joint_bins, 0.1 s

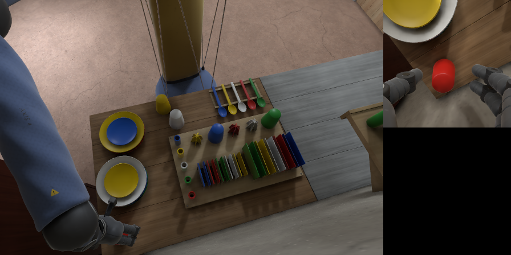R joints 92 40 -123 57 -64 18 60, 927 -549 136, 0 0 -100, 63 78 0, 82, tips 0 -53 176, 15 51 178, -15 51 178. Torso joints 861. Base. Camera 983 -315 927, -37 14 -92, 33 94 1

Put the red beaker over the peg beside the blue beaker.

126 127 127 123 129 130 125 138 128 128 128 128 128 128 128 128 128 128 128 128 128
